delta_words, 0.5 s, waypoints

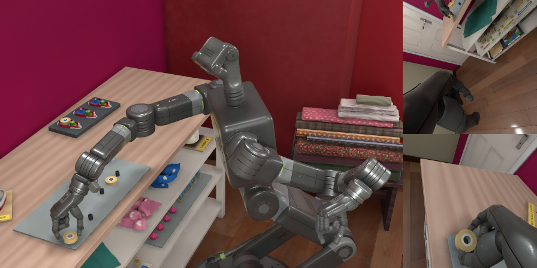R -417 1087 1245, 9 98 -18, -89 0 -45, 24, tips 15 19 124, 15 73 125, 6 43 70, -10 40 61, -21 40 55. L 343 1020 1138, -4 91 -41, 100 0 -10, 12, tips 15 -27 124, 16 -65 126, 7 -44 74, -10 -40 66, -21 -39 59. Base. Camera 1941, -1 51 86, 100 1 0

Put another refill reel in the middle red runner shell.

R left 9 up 41 away 61 cw 1 close 14t501505499i501495499m500501497r500501498l500501498 L right 0 close 1t500500500i500500500m500500499r500500500l501500499 B500500500
